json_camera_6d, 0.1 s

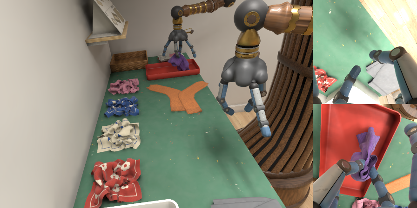R 161 -353 1492, 10 85 52, -40 52 -76, 8, tips 0 -10 180, 115 0 177, 3 18 180, -115 0 177. L 270 15 675, 11 85 52, 98 -16 6, 35, tips 0 28 179, 146 0 157, 0 -27 178, -143 0 160. Base. Camera 644, -10 -84 -52
{"right": {"position": [0.161, -0.353, 1.492], "rotation": [0.912, 0.134, -0.387, -0.398, 0.517, -0.758], "gripper": 0.008, "thumb": [0.000, -0.010, 0.180], "index": [0.115, 0.000, 0.177], "middle": [0.003, 0.018, 0.180], "ring": [-0.115, 0.000, 0.177]}, "left": {"position": [0.270, 0.015, 0.675], "rotation": [-0.141, -0.508, 0.850, 0.984, -0.164, 0.065], "gripper": 0.035, "thumb": [0.000, 0.028, 0.179], "index": [0.146, 0.000, 0.157], "middle": [0.000, -0.027, 0.178], "ring": [-0.143, 0.000, 0.160]}, "base": [0.000, 0.000, 0.000]}

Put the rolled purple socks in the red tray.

{"right": {"position": [0.163, -0.349, 1.500], "rotation": [0.914, 0.133, -0.384, -0.395, 0.517, -0.760], "gripper": 0.000, "thumb": [0.000, 0.006, 0.171], "index": [0.116, 0.000, 0.177], "middle": [0.000, -0.004, 0.168], "ring": [-0.116, 0.000, 0.177]}, "left": {"position": [0.270, 0.015, 0.675], "rotation": [-0.141, -0.509, 0.849, 0.984, -0.164, 0.065], "gripper": 0.035, "thumb": [0.000, 0.028, 0.178], "index": [0.146, 0.000, 0.158], "middle": [0.000, -0.027, 0.178], "ring": [-0.146, 0.000, 0.157]}, "base": [0.000, 0.000, 0.000]}
